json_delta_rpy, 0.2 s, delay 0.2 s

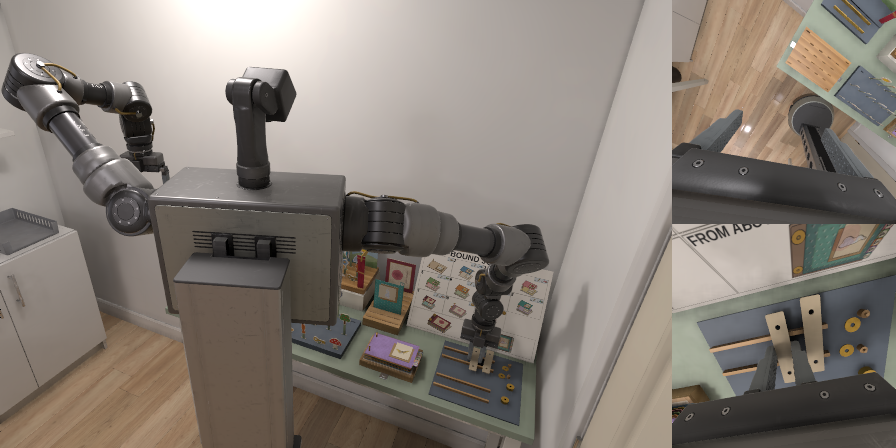R 331 -603 826, 0 0 -100, -33 -94 0, 21. L 425 436 1292, 0 0 -100, 0 -100 0, 110. Base. Camera -719 -216 1797, 89 6 -45, 8 -100 3

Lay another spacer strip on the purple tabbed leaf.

{"right": {"position": {"x": 0.1, "y": 31.4, "z": 25.7}, "grip": 0.14}}
